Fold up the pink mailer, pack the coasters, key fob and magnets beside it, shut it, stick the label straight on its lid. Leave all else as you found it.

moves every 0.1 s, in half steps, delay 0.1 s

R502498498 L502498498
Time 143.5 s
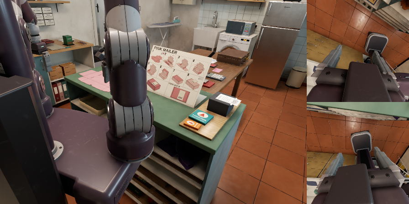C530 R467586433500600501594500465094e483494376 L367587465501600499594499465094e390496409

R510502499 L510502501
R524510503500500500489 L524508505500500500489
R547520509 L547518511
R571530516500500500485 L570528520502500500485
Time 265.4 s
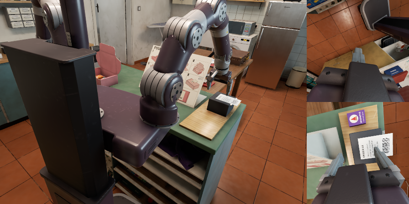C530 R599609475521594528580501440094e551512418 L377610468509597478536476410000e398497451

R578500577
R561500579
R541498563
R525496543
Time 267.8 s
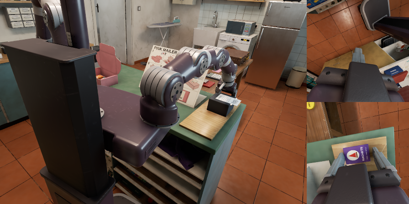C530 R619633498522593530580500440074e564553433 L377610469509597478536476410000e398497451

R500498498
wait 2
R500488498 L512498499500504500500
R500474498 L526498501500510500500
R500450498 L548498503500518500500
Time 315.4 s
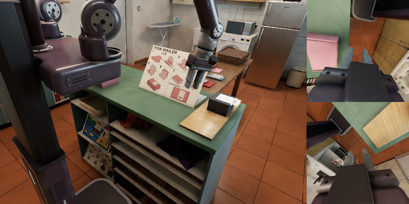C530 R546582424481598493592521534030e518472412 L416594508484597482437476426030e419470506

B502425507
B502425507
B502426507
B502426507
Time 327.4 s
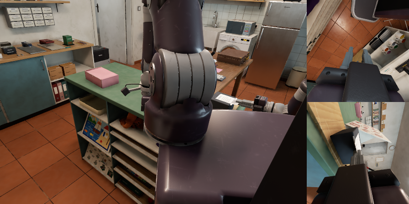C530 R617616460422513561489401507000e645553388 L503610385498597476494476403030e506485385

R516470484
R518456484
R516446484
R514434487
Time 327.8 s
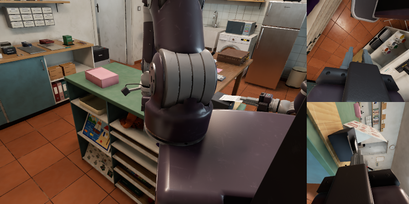C530 R621609458422514561489401508000e647546388 L503610385498597476494476403030e506485385

R509428491
R505440493
R503456494
R500476496
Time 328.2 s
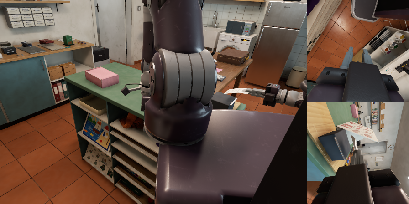C530 R623597456422514561489401509000e649532387 L503610385498597476494476403030e506485385

R500490498
hold
hold
R483498494500506500500
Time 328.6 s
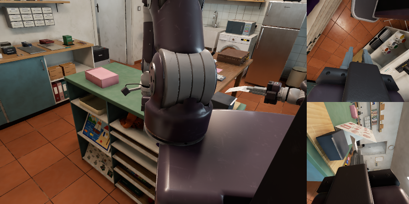C530 R623595456422514561489401509000e650530387 L503610385498597476494476403030e506485385

R463500490500512500500
R435502485500522500500
R414504478500530500500
R399504470500536500500
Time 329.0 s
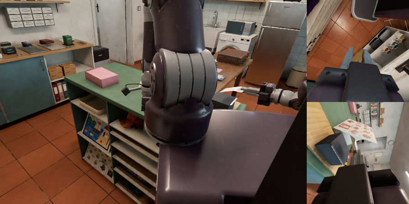C530 R616595454428514568490401510000e644526388 L503610385498597476494476403030e506485385

R393504464500540500500
R398502458500540498500
R402502455500542498500
R403500449500542500500
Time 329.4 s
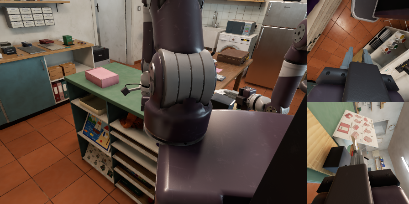C530 R591596446453514587493401513000e622520390 L503610385498597476494476403030e506485385

R406498443502542500500e316504473 Le500500498
R408498439502542498500
R411498436502542498500
R417496432504540500500
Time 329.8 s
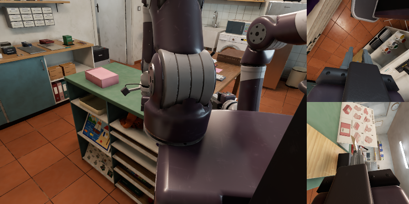C530 R571597434481515597496401515000e584520383 L503610385498597476494476403030e506485385

R425496435504536502500
R445498450502528502500
R463498468500518502500
R482500484500510502500
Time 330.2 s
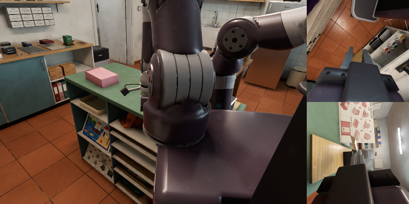C530 R557596422504514599499401514000e557520364 L503610385498597476494476403030e506485385

hold
R500498500500500502500
hold
hold
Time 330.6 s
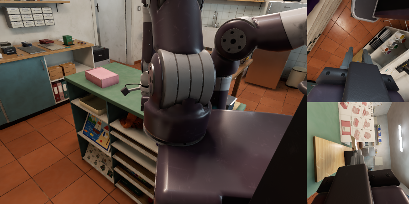C530 R555597421507514599500401514000e554520360 L503610385498597476494476403030e506485385

hold
hold
R502498498
R504498496
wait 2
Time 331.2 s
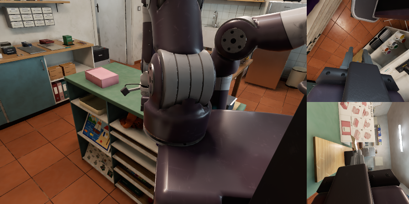C530 R555596421506514599501401514000e554520360 L503610385498597476494476403030e506485385

hold
B500501500
B501504499
B501507497
B502511495
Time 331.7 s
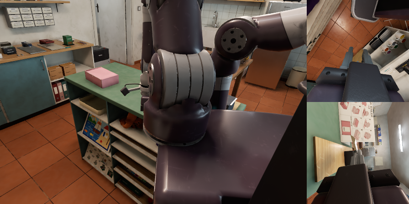C530 R555596421506514599501401514000e553520360 L503610385498597476494476403030e506485385

B503516493
B504521492
B504524491
B505528489
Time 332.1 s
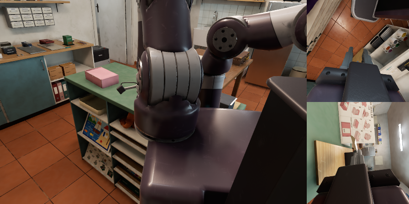C530 R551596422508514599501401514000e548520362 L498610388498597476492476403030e501485388

B506531487
B507535485
B508539484
B508542483
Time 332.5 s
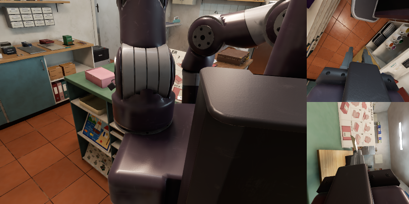C530 R542596426512514598502401514000e537520366 L488610393497597476488476404030e491485393

B508545482
B509548481
B510551479
B511554478
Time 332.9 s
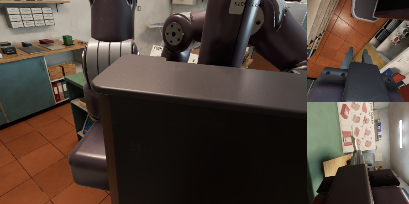C530 R529596432517514597502401514000e521520373 L473610403496597476483476404030e477485402

B511557477
B512559476
B512561475
B513563474
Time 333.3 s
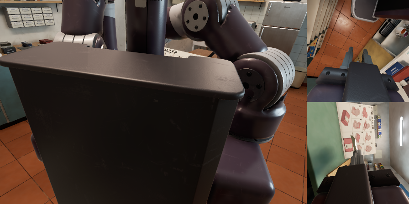C530 R516596440523514596503401514000e502520382 L459610413494597477477476406030e460485415

B513566474
B513567473
B514567472
B514569472
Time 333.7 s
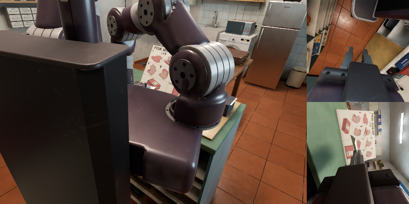C530 R497596452531514594504401513000e481520394 L437610431492597477469476408030e441485430

B514570472
B514570471
B515570471
B515571472
